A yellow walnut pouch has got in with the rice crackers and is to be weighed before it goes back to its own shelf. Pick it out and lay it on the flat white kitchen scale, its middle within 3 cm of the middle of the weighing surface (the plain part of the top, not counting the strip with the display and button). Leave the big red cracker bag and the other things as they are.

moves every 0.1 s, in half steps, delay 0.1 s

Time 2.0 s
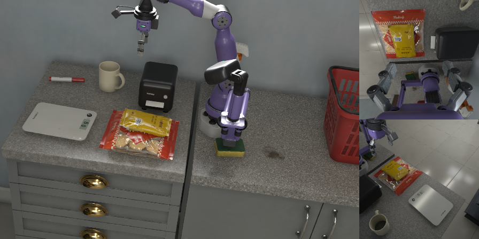C536 R494706624500600500509500600082

hold
R503508495
R507520488499500502500
R516538477500500504500
R526560464498502508500
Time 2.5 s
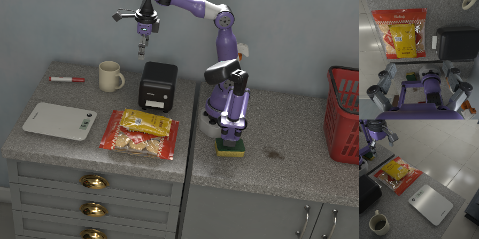C536 R496711621498600500509500600082

R529576455498502508500
R530584453499500509500
R530586453501500510500
R528588456501502510500
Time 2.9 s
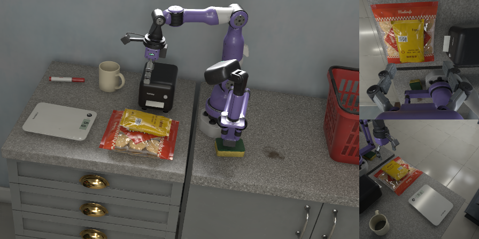C536 R503729611491600500510501599082

R524590460499502509500
R515588467499500509500
R509572477500500507500
R503550488501500505500
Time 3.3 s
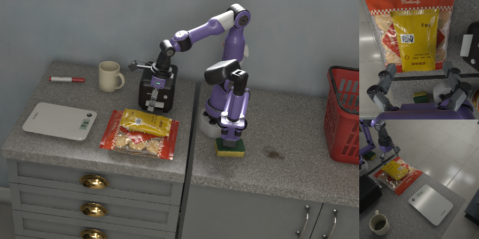C536 R506748604484599502511500599082

R498528496
R498510499
hold
hold
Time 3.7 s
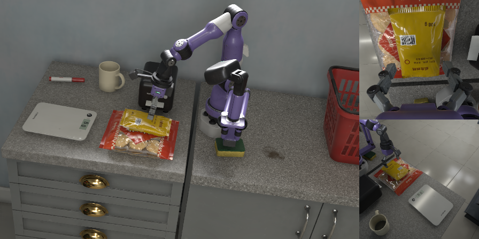C536 R506751604483599502511500599082

R500502500
R497510501
R496524500
R493544500
R491558499
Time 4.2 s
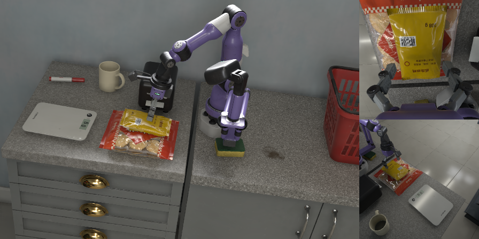C536 R505755604483599502511500599082

R491558499
R490550501500500500460
R493538500499502502490
R496526500499500502490
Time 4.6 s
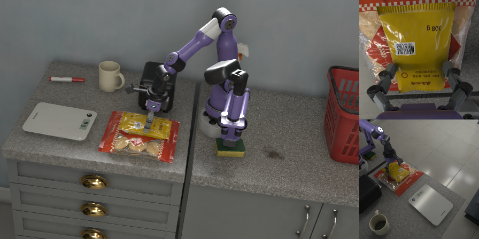C536 R503767604483599502511500599082

R497512501500500500490
R500504500500500500490
R502500501500500500490
R502498501500500500490
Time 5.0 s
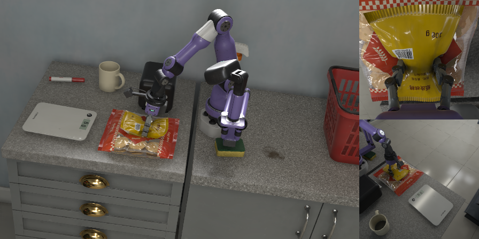C536 R503769604483598502511500599061

R502496501500500500490
R501496498500500500490
R501496498500500500490
R502496501501500498490
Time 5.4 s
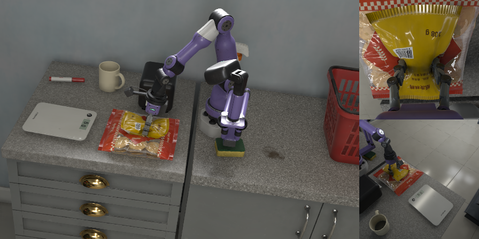C536 R503768603482598502511500599044

R502498501501500498490
R500498500500500500490
R500498500500500500490
R500500500500500500490
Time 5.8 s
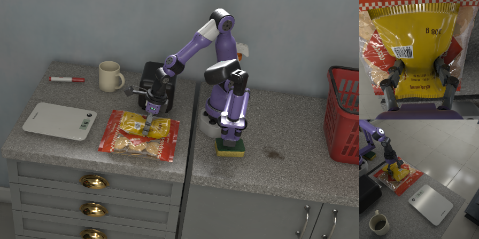C536 R503767604483598502511500599050

R500502500500500500490
R500502500500500500490
R500500500500500500490
R500500500500500500490
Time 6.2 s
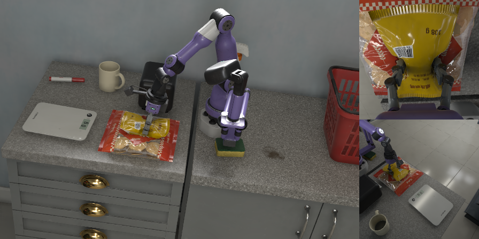C536 R503767604483598502511500599049

R500502500500500500490
R500502500500500500490
R500502500500500500490
R500502500500500500490
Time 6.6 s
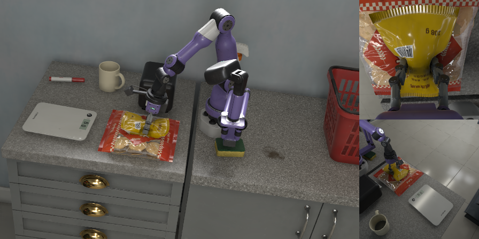C536 R503767604483598502511500599040

R500502500500500500490
R500502500500500500490
R500502500500500500490
R500502500500500500490
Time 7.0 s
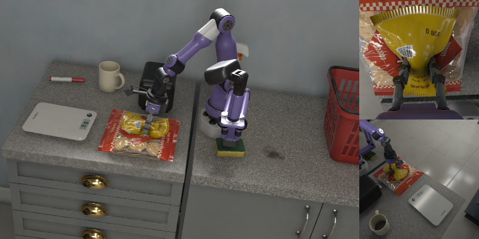C536 R503767604482598502511500599032

R500500500500500500490
R500500500500500500490
R500502500500500500490
R500502500500500500490
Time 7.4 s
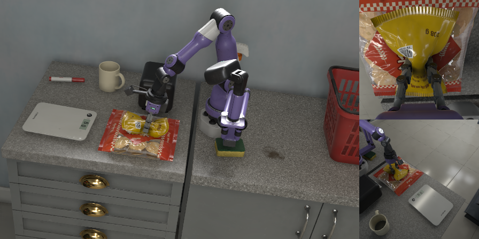C536 R503767604482598502511500599023

R502502501500500500490
R502502501500500500492
R500502500
hold
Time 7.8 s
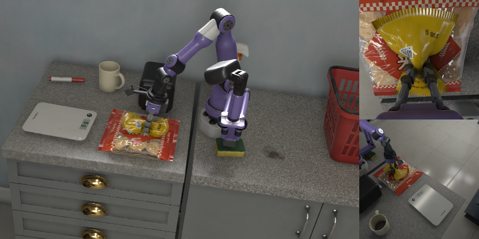C536 R503767604482598502511500599008

hold
hold
R500502500501500498496
hold
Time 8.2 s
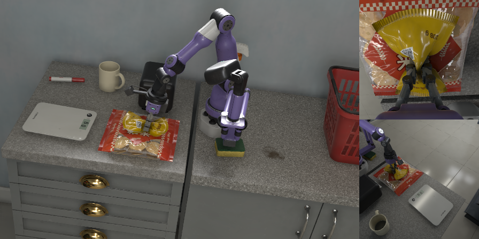C536 R503767604483598502511500599004

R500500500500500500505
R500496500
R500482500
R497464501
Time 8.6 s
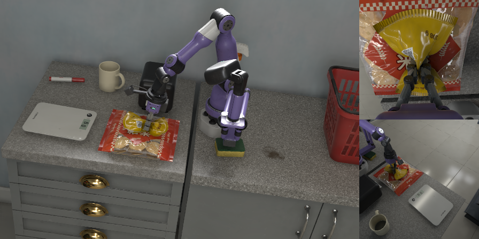C536 R503766604483598502511500599010

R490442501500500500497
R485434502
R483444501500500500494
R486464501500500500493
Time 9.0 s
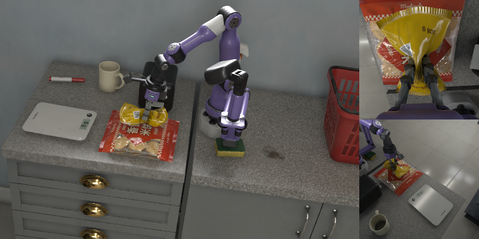C536 R501753604483598502511500599014

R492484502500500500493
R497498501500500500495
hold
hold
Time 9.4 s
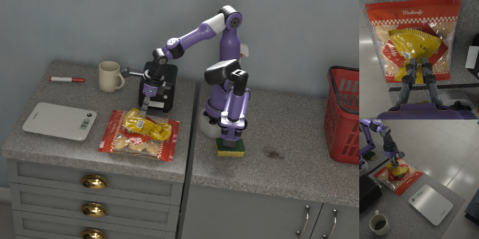C536 R499751604483598502511500599002

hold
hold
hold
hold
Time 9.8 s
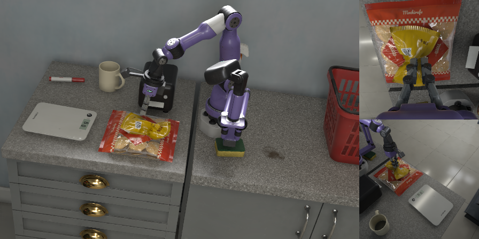C536 R500751604483598502511500599006

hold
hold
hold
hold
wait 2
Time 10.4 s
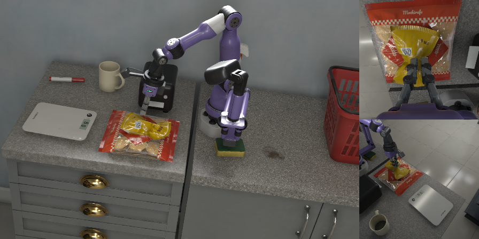C536 R500751604483598502511500599006

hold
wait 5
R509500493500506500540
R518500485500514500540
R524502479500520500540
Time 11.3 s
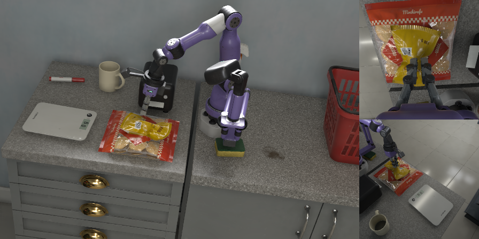C536 R501751603483598503514500599006

R528504477500522500540
R525506478500520500540
R520506482500516500540
R510504492498508499540
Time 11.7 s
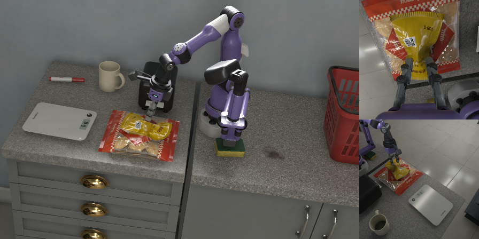C536 R506752598483598506530500596046

R504500498498502499536
hold
R500500500
hold
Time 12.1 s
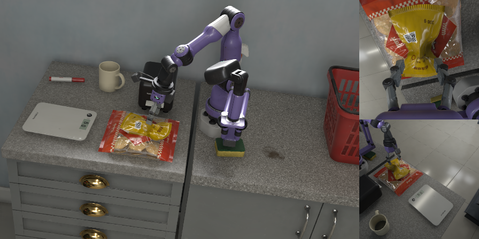C536 R507752598484598506532500595075

hold
R497510501
R496522502
R493538503
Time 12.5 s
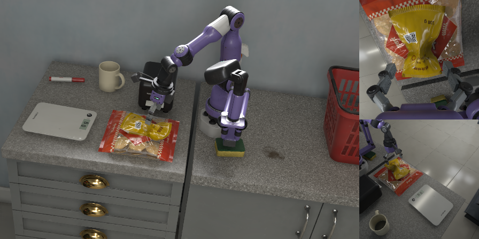C536 R507754598484598505532500595082

R492550502
R492550502
R493544503500500500460
R495532501500500500460
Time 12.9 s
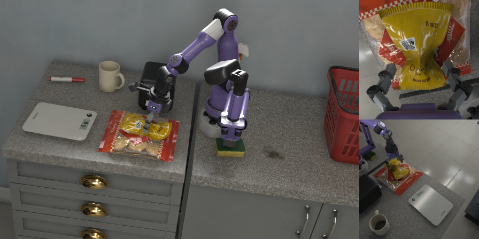C536 R505764598484599506532500595082

R497522501500500500460
hold
R500502500
R500498500500500500460
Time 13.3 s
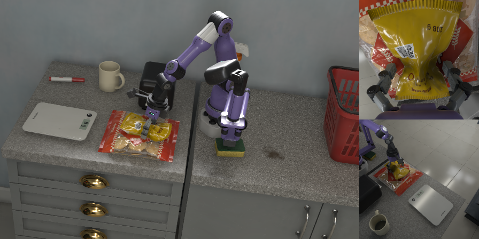C536 R505768598484599506532500595073

R500498500500500500460
R500498500500500500490
R500498500500500500490
R500498500500500500490
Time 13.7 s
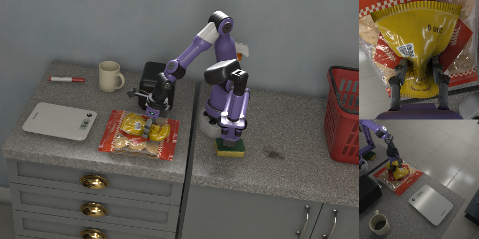C536 R505768598484599506532500595033

R500498500500500500490
R500498500500500500490
R500500500500500500490
R502500501500500500490
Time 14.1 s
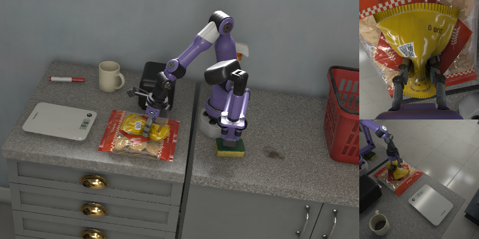C536 R505767598484599506532500595022

R502500501500500500492
hold
hold
hold
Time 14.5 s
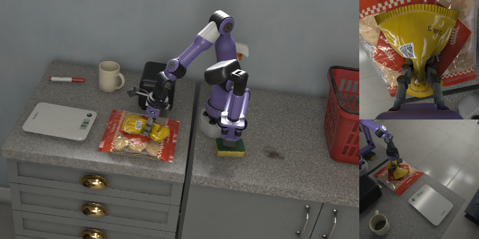C536 R505767599484598506532500595009

R500502500500500500497
hold
hold
hold
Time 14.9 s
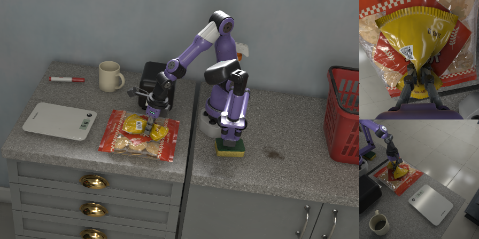C536 R505767599484598506532500595004

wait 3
R498486499
R498468499
R495446501
R487432502
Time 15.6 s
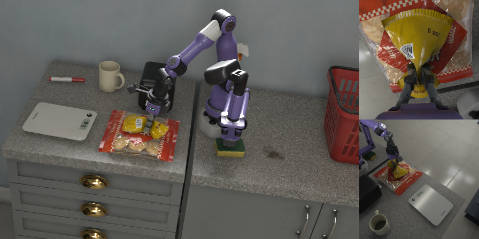C536 R504760599484599505532500595004

R484440504
R484458504
R489478503
hold
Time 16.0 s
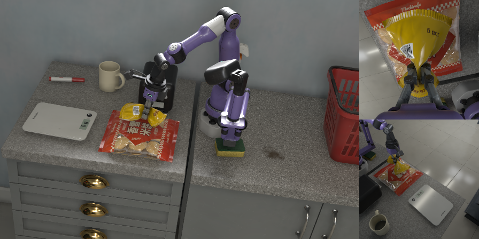C536 R501751599484599505532500595004

hold
R500502500
hold
hold
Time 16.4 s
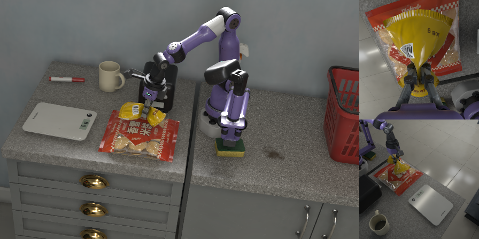C536 R501751599484599506532500595004

hold
hold
hold
hold
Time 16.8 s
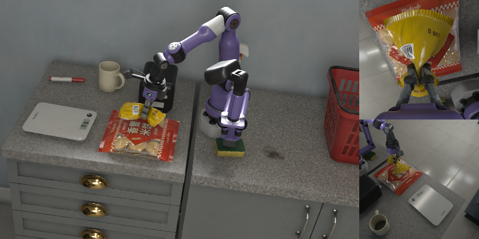C536 R501751599484599506532500595004

hold
hold
hold
hold
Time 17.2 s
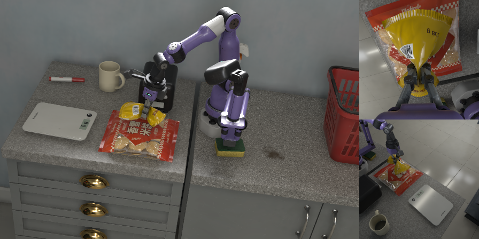C536 R501751599484599506532500595004

hold
R485498502501498503500
R465496507
R436496513500496507500
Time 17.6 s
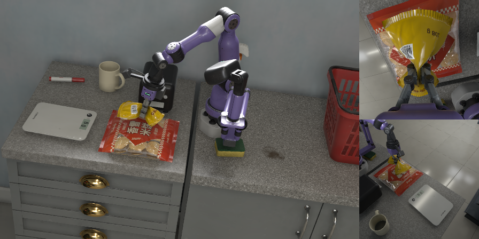C536 R497751600483598506531500595004

R413496518501494510500
R401498522502494513500
R395500524501492514500
R392504522502492515500
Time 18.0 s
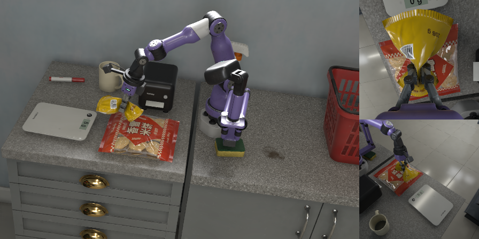C536 R476751604475597505526502597004

R392508522505494515500
R392514524505494515500
R393520523502492515500
R396526522504492516500
